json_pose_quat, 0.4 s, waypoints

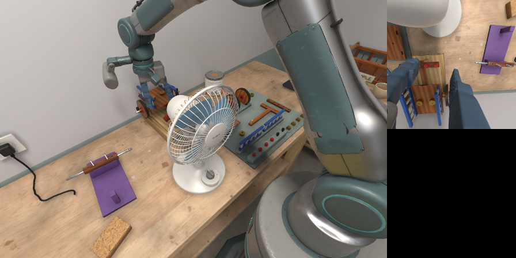R 632 14 241, 2 3 -100, 47 88 3, 65. Base. Camera 135 322 658, 49 -52 -70, -75 -66 -4
{"arm": {"position": [0.632, 0.014, 0.241], "rotation": [0.006, 0.241, 0.971, 0.015], "gripper": 0.065}, "base": [0.000, 0.000, 0.000]}

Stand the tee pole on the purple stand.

{"arm": {"position": [0.564, -0.123, 0.237], "rotation": [0.009, 0.366, 0.930, 0.030]}}
